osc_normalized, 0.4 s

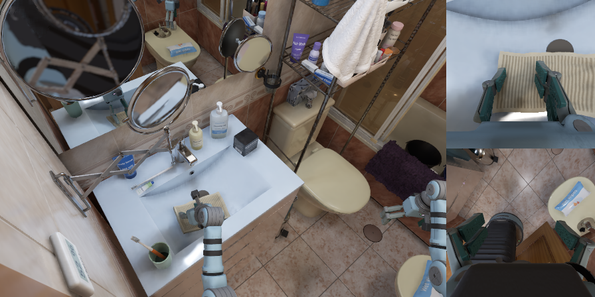R 553 -212 887, 0 0 -100, 0 -100 0, 120. L 499 563 829, 39 45 -81, 59 -79 -16, 55. Camera 51 398 1835, 61 7 -79, 14 -99 3

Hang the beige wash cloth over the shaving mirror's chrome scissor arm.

[0.000, 0.000, 0.000, 0.000, 0.000, 0.000, -1.00, -0.013, -0.014, -0.050, 0.000, 0.000, 0.000, 0.08]
